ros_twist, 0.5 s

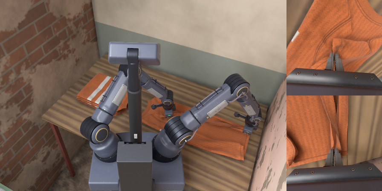R 269 -662 32, 22 -11 -97, 86 -44 25, 3. L 387 -195 42, 22 -11 -97, 97 7 21, 4. Base. Camera -718 -38 1340, 70 0 -71, 0 -100 0

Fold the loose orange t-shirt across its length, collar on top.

right_twist: {linear: {x: -0.012, y: 0.006, z: -0.002}, angular: {x: 0.09, y: 0.17, z: 0.00}}
right_gripper: {position: 0.020}
left_twist: {linear: {x: -0.015, y: -0.001, z: -0.003}, angular: {x: 0.07, y: 0.16, z: 0.00}}
left_gripper: {position: 0.020}
cmd_vel: {linear: {x: 0.000, y: 0.000}, angular: {z: 0.000}}
